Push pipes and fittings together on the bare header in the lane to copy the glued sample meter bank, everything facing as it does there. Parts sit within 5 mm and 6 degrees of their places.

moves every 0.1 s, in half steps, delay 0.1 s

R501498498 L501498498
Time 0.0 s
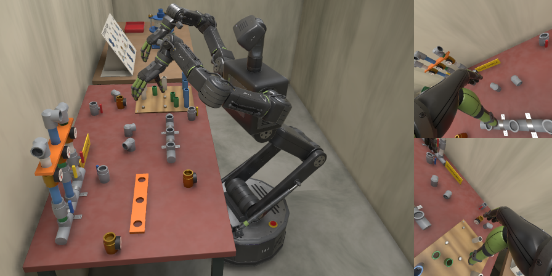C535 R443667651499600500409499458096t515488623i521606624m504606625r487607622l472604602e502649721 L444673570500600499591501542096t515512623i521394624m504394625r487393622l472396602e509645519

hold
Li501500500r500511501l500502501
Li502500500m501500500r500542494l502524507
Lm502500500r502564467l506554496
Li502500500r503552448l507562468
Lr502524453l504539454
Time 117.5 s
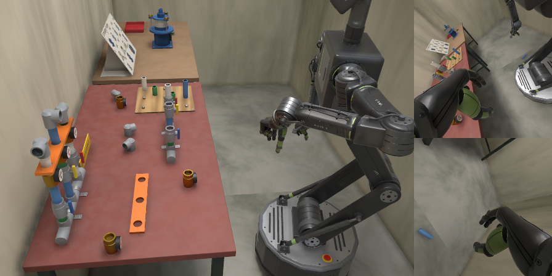C535 R648800684537591517458500591046t515517624i524577626m506577625r490540566l479540559e652686683 L562686502500600500516500401057t515489624i524418626m506417625r490460566l479461559e624630436

R499548502e499546494 L498548499e500538500
R499540502e500542497 L497542500e500538500
R497536500e500538500 L497536500e502538501
R500538500e500540500 L499538502e502538501
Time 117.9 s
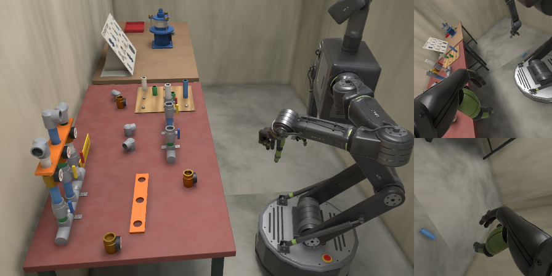C535 R648810685537591517458500591046t515517624i524577626m506577625r490540566l479540559e652696682 L562696502500600500516500401057t515489624i524418626m506417625r490460566l479461559e623639436

R500540500e500542500 L499540502e503540500
R498540499e500542500 L499540502e502542501
R497538500e500540500 L497538500e503542500
R499536502e500538500 L497536500e503540500
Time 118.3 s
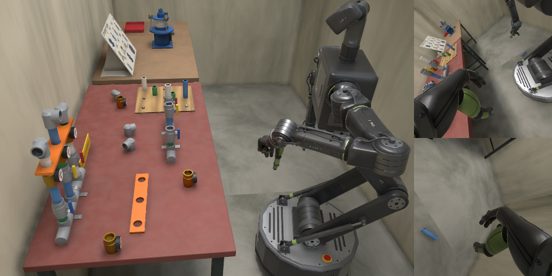C535 R648819684537591517458500591046t515517624i524577626m506577625r490540566l479540559e652704682 L562705502500600500516500401057t515489624i524418626m506417625r490460566l479461559e623647436

R500536500e500538500 L497536500e502536501
R500536500e500540500 L497538500e502538501
R500540500e500542500 L499540502e503540500
R499540502e500542500 L499540502e503542500
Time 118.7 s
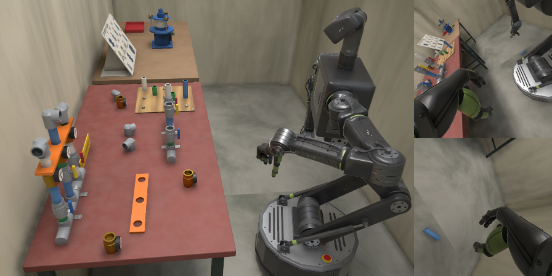C535 R648827684537591517458500591046t515517624i524577626m506577625r490540566l479540559e652713683 L562713502500600500516500401057t515489624i524418626m506417625r490460566l479461559e623656436

R497538500e500540500 L500538500e503540500
R499536502e500538500 L498538499e503538500
R500536500e500538500 L497538500e502538501
R500540500e500542497 L497540500e500538500
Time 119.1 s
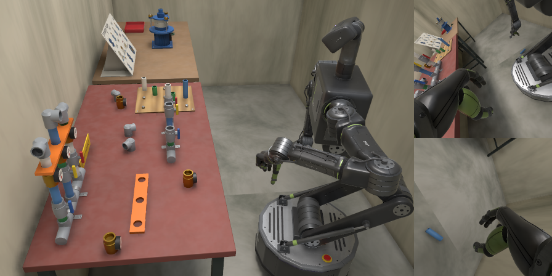C535 R648835685537591517458500591046t515517624i524577626m506577625r490540566l479540559e652721683 L562722502500600500516500401057t515489624i524418626m506417625r490460566l479461559e623665436

R500540500e500540497 L499538502e502538501
R498536499e500538500 L499536502e503536500
R498534499e500538503 L499534502e503538500
R499540502e500542500 L497540500e503540500
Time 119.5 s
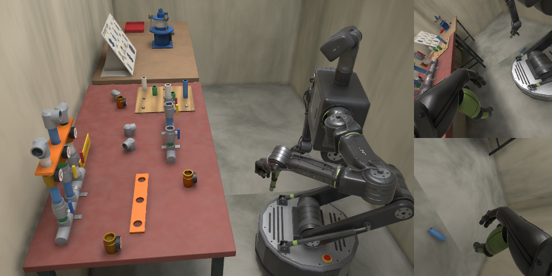C535 R648844684537591517458500591046t515517624i524577626m506577625r490540566l479540559e652730682 L562730502500600500516500401057t515489624i524418626m506417625r490460566l479461559e623673436

R499538502e500540500 L497538500e503540500
R500536500e500538500 L497536500e503538500
R500538500e500540500 L499538502e503538500
R500540500e500542500 L500540500e503540500
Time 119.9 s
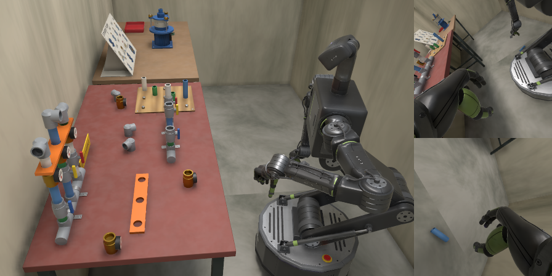C535 R648852685537591517458500591046t515517624i524577626m506577625r490540566l479540559e652738683 L562739502500600500516500401057t515489624i524418626m506417625r490460566l479461559e623682436

R499540502e500542500 L500540500e503542500
R499540502e500540500 L497540500e503540500
R500540500e500540500 L497540500e502540501
R498536499e502538501 L499536502e503540500
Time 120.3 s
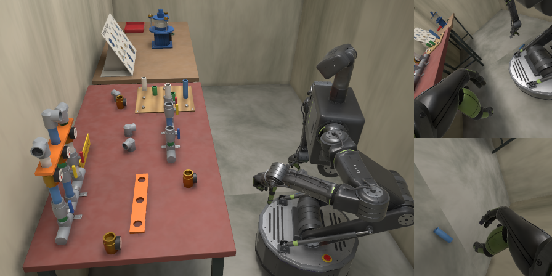C535 R648862685537591517458500591046t515517624i524577626m506577625r490540566l479540559e652747683 L562748502500600500516500401057t515489624i524418626m506417625r490460566l479461559e623690436

R500528500e502532507 L499528502e504540501
R500518500e501524506 L499520502e504530501
R500510500e500514503 L498512499e503516500
hold
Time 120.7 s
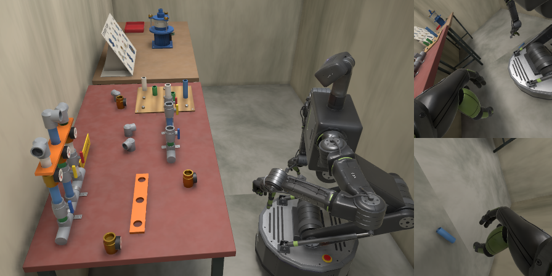C535 R648867684537591517458500591046t515517624i524577626m506577625r490540566l479540559e652754684 L562753502500600500516500401057t515489624i524418626m506417625r490460566l479461559e623699436

R499502502
hold
L499502502
hold
R500502500 L499502502
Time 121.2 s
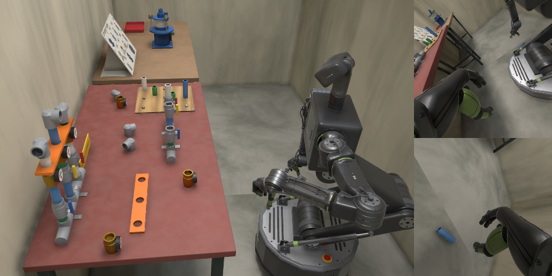C535 R648867685537591517458500591046t515517624i524577626m506577625r490540566l479540559e652755684 L562754502500600500516500401057t515489624i524418626m506417625r490460566l479461559e623699436

R500510500e500512500 L499510502e503510500
R500522500e500524500 L499524502e503524500
R498536499e501538498 L498536499e503536500
R500548500e499548494 L498546499e503540500
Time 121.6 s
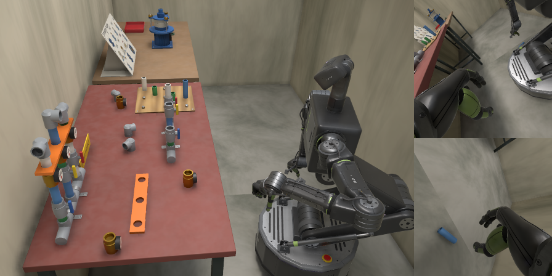C535 R648871685537591517458500591046t515517624i524577626m506577625r490540566l479540559e652758684 L562758502500600500516500401057t515489624i524418626m506417625r490460566l479461559e623702436

R500550500e499550494 L499550502e503542500
R499546502e501546496 L499548502e502542501
R500542500e500544497 L499544502e503540500
R500540500e500542500 L497540500e503538500
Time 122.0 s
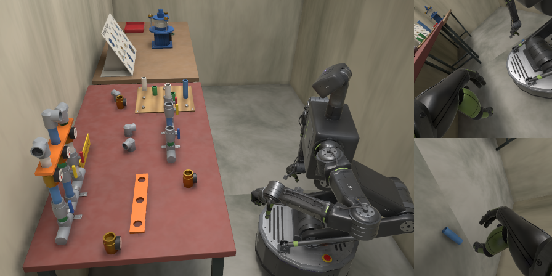C535 R648882685537591517458500591046t515517624i524577626m506577625r490540566l479540559e652768683 L562768502500600500516500401057t515489624i524418626m506417625r490460566l479461559e623711436

R500538500e500540500 L498538499e503542500
R500536500e500538500 L500536500e504540501
R500534500e500538500 L499534502e503536500
R500536500e502538501 L499536502e503536500
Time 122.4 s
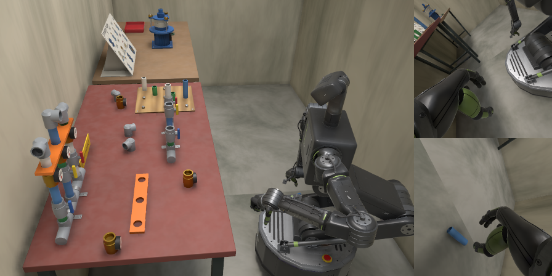C535 R648890685537591517458500591046t515517624i524577626m506577625r490540566l479540559e652776683 L562777502500600500516500401057t515489624i524418626m506417625r490460566l479461559e623719436

R500538500e500540500 L497538500e503540500
R499536502e499538502 L498536499e503540500
R499526502e499530507 L500526500e504538501
R500510500e502516507 Le504522501
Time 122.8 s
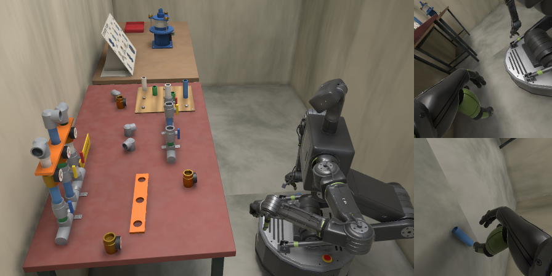C535 R648898685537591517458500591046t515517624i524577626m506577625r490540566l479540559e652785683 L562785502500600500516500401057t515489624i524418626m506417625r490460566l479461559e623728436

L499502502
hold
hold
hold
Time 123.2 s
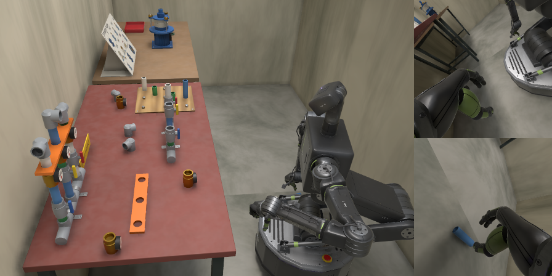C535 R648899685537591517458500591046t515517624i524577626m506577625r490540566l479540559e652786684 L562785502500600500516500401057t515489624i524418626m506417625r490460566l479461559e623731436

R502508501501500498500t500501500i500499500
R505516504t500506500i500497500m500498500
R506528505501502496500t500501500i500499500m500499500
R508540509502502494500t500506499i500497499m500497499
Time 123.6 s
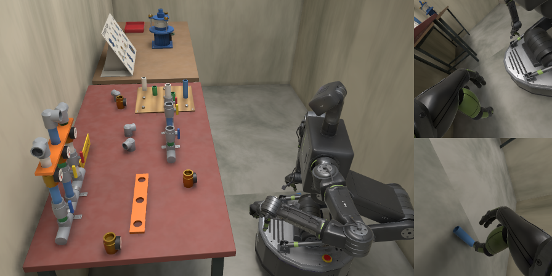C535 R649901685538591518458500591042t515519624i524575626m506576625r490540566l479540559e652788683 L562785502500600500516500401057t515489624i524418626m506417625r490460566l479461559e623731436

R508550509502502494500t500498500i500500499m500499500
R508554506502502494500i500501500
R505556504504502495500i500501501
R502554501502500497500
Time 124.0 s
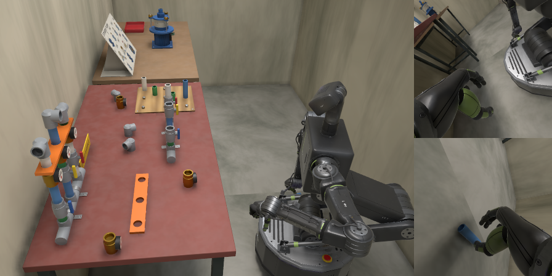C535 R651912687542589518460500592041t515519624i524575625m506575625r490540566l479540559e651795675 L562785502500600500516500401057t515489624i524418626m506417625r490460566l479461559e623731436

R500544500
R497534500
R498524499
R500514500
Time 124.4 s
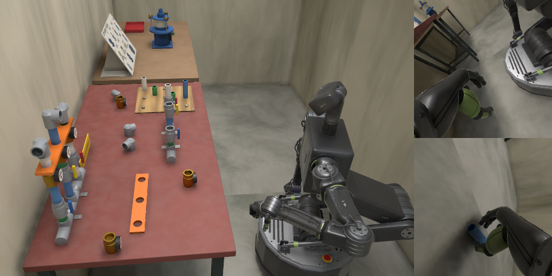C535 R651922687543588519460500592042t515518624i524575626m506575625r490540566l479540559e648804665 L562785502500600500516500401057t515489624i524418626m506417625r490460566l479461559e623731436

R500506500
hold
hold
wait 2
R502502501
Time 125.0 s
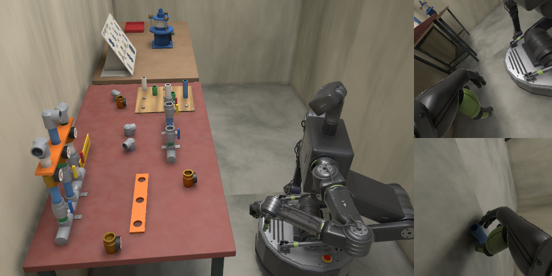C535 R651923687543588519460500592042t515518624i524575626m506575625r490540566l479540559e648805662 L562785502500600500516500401057t515489624i524418626m506417625r490460566l479461559e623731436

R503506500
R501508498
R498508499
R500500500
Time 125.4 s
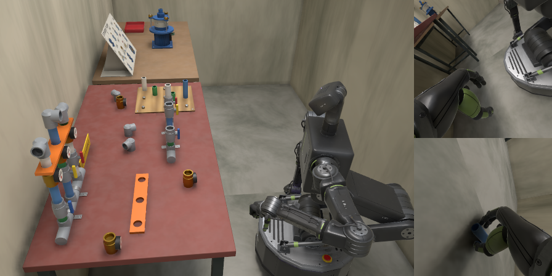C535 R651924687543588519460499592042t515518624i523574626m506575625r490540566l479540559e647806660 L562785502500600500516500401057t515489624i524418626m506417625r490460566l479461559e623731436

R501498498i501502500
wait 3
Ri500501500
Rt500501500i499500500
Rt500505500i500498500m500498500
R497498500t500510498i499495499m500496499r500500497l500500498
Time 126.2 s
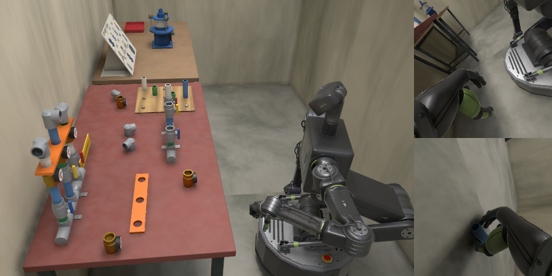C535 R651924687543588519460500592042t515518624i524576625m506575625r490540566l479540559e647806660 L562785502500600500516500401057t515489624i524418626m506417625r490460566l479461559e623731436

Rt500512498i500494499m500494499
Rt500498500i500499500m500500501r500500501l500500501
Rt500496501i501500501m500500501
Rr500500502
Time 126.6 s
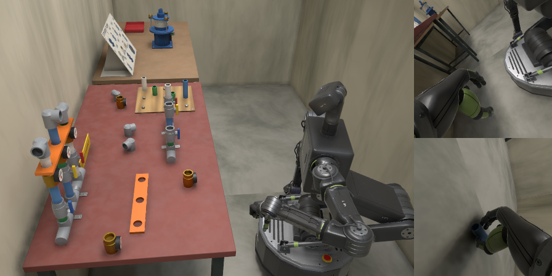C535 R651924687543588519460500592028t515528623i523570625m506571625r490540564l479540558e647806660 L562785502500600500516500401057t515489624i524418626m506417625r490460566l479461559e623731436

Rt500501501i500497501m500497500r500500501
Rt500503500i499498500
Rt500502500i500498500
hold
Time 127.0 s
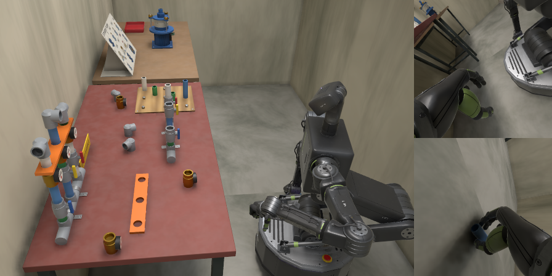C535 R651924687543588519460500592031t515524624i524570626m506570625r490540566l478540560e647806660 L562785502500600500516500401057t515489624i524418626m506417625r490460566l479461559e623731436

Rt500502500i500497500m500497500
Rt500504499i500497499m500498499r500500499l500500499
Rt500502500i500498500m500498500r499500500l500499500
Rt500503499i500498499m500498499
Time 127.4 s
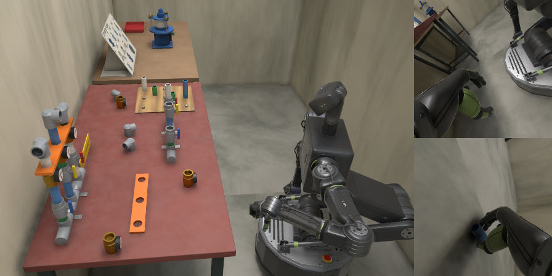C535 R651924687543588519460500592025t515527624i524567625m506567625r490540566l478540559e647806660 L562785502500600500516500401057t515489624i524418626m506417625r490460566l479461559e623731436

Rt500506499i499495499m500497499r500501498l501500498
Rt500510498i499494499m500495499r500500497
Rm500496499
Rt501510498i500494499m500495499r500500497l501500497
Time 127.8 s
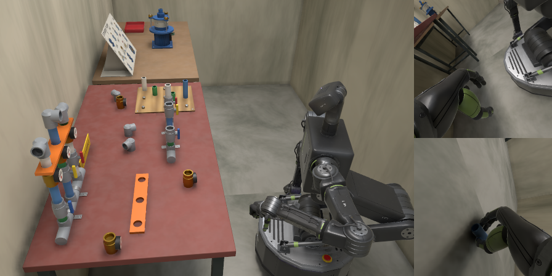C535 R651924687543588519460500592022t515529624i523566625m506565625r490540564l479539558e647806660 L562785502500600500516500401057t515489624i524418626m506417625r490460566l479461559e623731436

Ri499493498r500500497
Rm500494498
Rr500500497l500500498
R500494500
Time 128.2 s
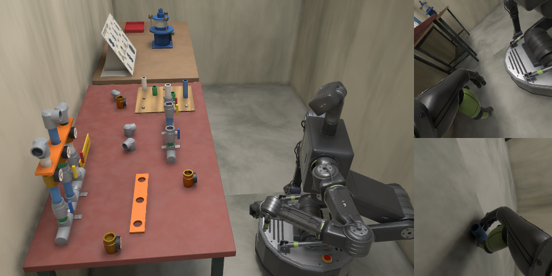C535 R651924687543588519460500592021t515529624i523565625m506565625r490540561l479539555e647806660 L562785502500600500516500401057t515489624i524418626m506417625r490460566l479461559e623731436

R500486500t501511497r500501497l500500498
R502472501
R502460501m499496499r500501498l500501498
R500452500
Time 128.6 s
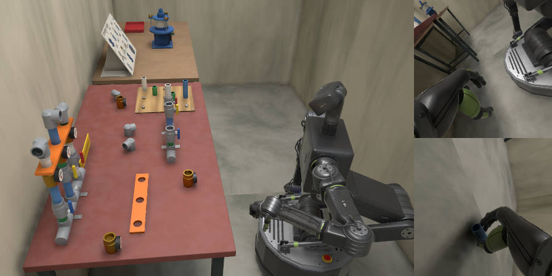C535 R651919687543588519460500592021t515529624i523565625m507564625r490541558l479539553e649803665 L562785502500600500516500401057t515489624i524418626m506417625r490460566l479461559e623731436

R500448500
R502448501r500501499l500501499
R502450501
R500458500
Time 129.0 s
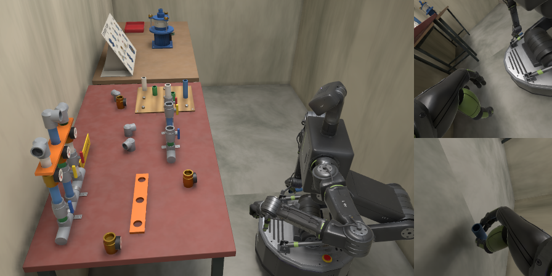C535 R651908687543588519460500592021t515529624i523565625m506564625r490541557l478541551e652795675 L562785502500600500516500401057t515489624i524418626m506417625r490460566l479461559e623731436

R500466500t502510497r499502499l500501500
R500476500
R500484500
R500492500
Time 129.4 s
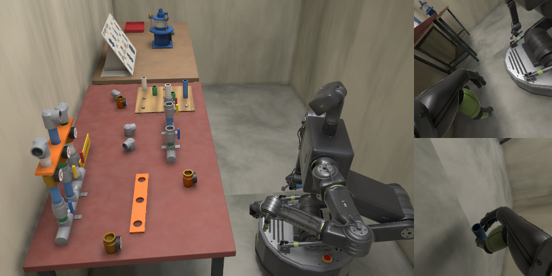C535 R651902687543588519460500592021t515529624i523565625m506564625r490543556l478542551e653790681 L562785502500600500516500401057t515489624i524418626m506417625r490460566l479461559e623731436

hold
hold
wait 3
R500494500e492496501 L500494500
R500486500e492488501 L500486500e503488500
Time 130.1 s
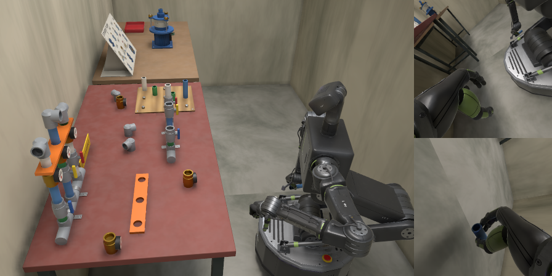C535 R651901687543588519460500592021t515529624i523565625m506564625r490543556l478542551e654789681 L562785502500600500516500401057t515489624i524418626m506417625r490460566l479461559e623731436

R499480502e497482500 L497480500e500480500
R500476500e500476500 L497476500e500474500
R500468500e500470500 L499470502e502468501
R500462500e500464500 L499462502e503462500
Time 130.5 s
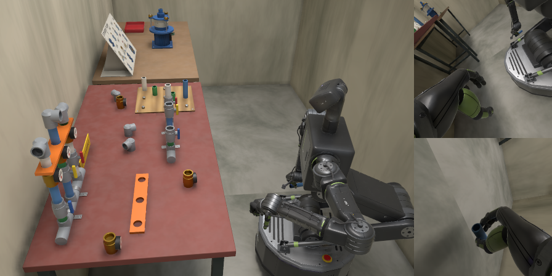C535 R651897687543588519460500592021t515529624i523565625m506564625r490543556l478542551e652785682 L562781502500600500516500401057t515489624i524418626m506417625r490460566l479461559e623727436

R500456500e502460501 L500458500e503460500
R498452499e502454504 L500452500e503460500
R500448500e501452506 L500448500e503460500
R500452500e500454503 L497452500e502458501
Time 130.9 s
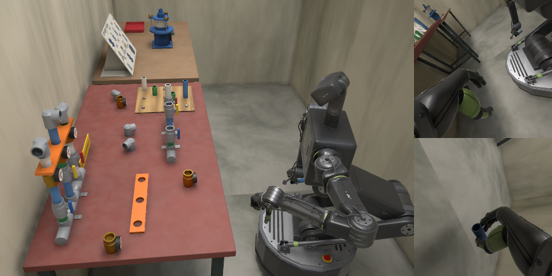C535 R651888687543588519460500592021t515529624i523565625m506564625r490543556l478542551e653776682 L562772502500600500516500401057t515489624i524418626m506417625r490460566l479461559e624719436

R500458500e501458498 L497458500e500456500
R500458500e501458498 L499458502e500456500
R500456500e500458500 L499458502e503456500
R500456500e500458500 L500458500e503458500
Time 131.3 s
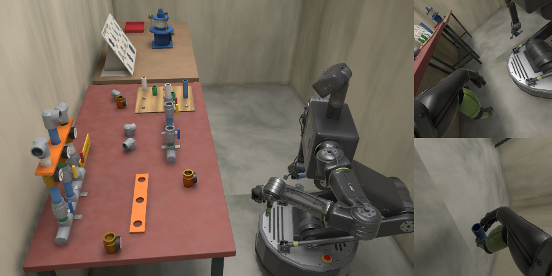C535 R651878687543588519460500592021t515529624i523565625m506564625r490543556l478542551e653766682 L562762502500600500516500401057t515489624i524418626m506417625r490460566l479461559e624709436

R500458500e500458500 L498458499e503458500
R500456500e500458500 L497456500e502458501
R500458500e500460500 L499458502e500458500
R499460502e498462499 L499460502e502458501
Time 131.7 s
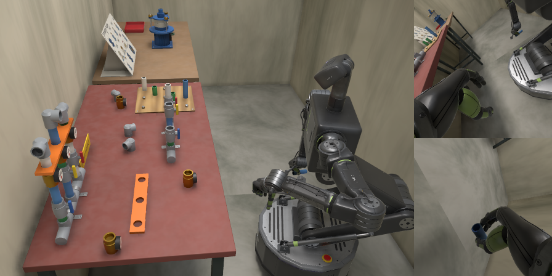C535 R651869687543588519460500592021t515529624i523565625m506564625r490543556l478542551e653757683 L562753502500600500516500401057t515489624i524418626m506417625r490460566l479461559e624700436

R497458500e500460500 L500458500e503458500
R498458499e500460500 L498458499e503458500
R500460500t500510498i500494499m500496498e501460498 L497460500e500460500
R500460500e500460497 L497460500e500460500
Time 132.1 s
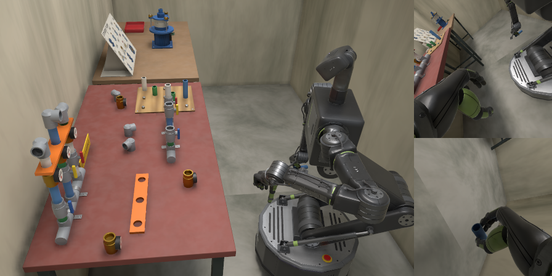C535 R651860687543588519460500592021t515529624i523565625m506564625r490543556l478542551e653748683 L562744502500600500516500401057t515489624i524418626m506417625r490460566l479461559e624691436

R500456500e500458500 L499456502e502456501
R500456500e500458500 L499458502e503458500
R499456502e502458501 L500456500e503458500
R499460502e501462498 L497460500e502458501
